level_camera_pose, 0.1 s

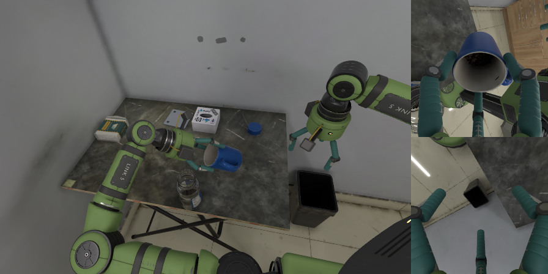R 272 495 389, 0 100 0, -98 0 21, 102. L -2 537 426, 80 58 13, 58 -81 4, 77. Camera 1514, -4 73 68, 100 5 0
R568624347500600500402500521102 L499634356580558513558419504077

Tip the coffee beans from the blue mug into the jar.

L491636353590539517539408504068
